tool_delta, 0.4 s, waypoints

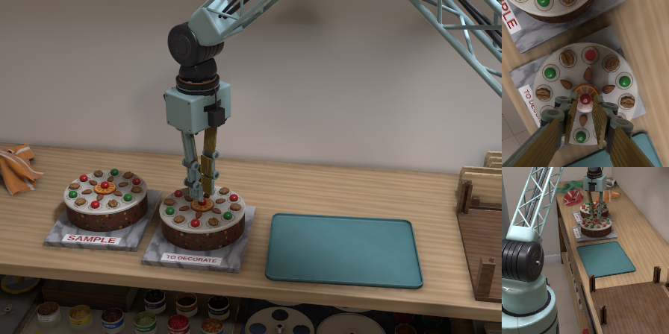R -110 757 1285, 0 100 1, 65 0 76, 25. Camera 883, 0 48 88, 100 0 0

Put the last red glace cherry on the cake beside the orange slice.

R483501408500499500552
